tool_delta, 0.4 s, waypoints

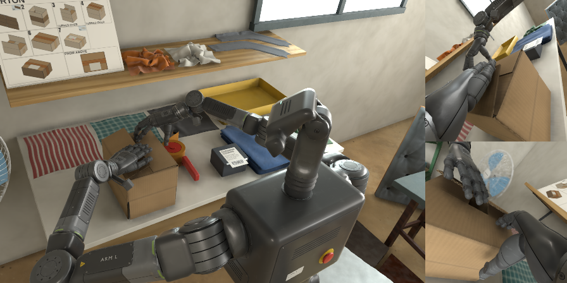R -144 819 1072, -34 93 -11, -88 -36 -30, 96, tips 15 -12 123, 21 101 126, 4 105 126, -12 107 122, -28 104 102. L -179 840 902, 18 91 38, -38 42 -82, 29, tips 54 -104 73, 27 -143 97, 4 -153 102, -18 -145 97, -40 -123 85. Base. Camera 1805, 6 60 80, 99 -10 0

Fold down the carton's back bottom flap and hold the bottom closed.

R500498504501500500489t500500500i500493501m501500500r500500500l500500500 L501508525498500500501t500500501i502500500m500500500r500501501l500500500 B500500500
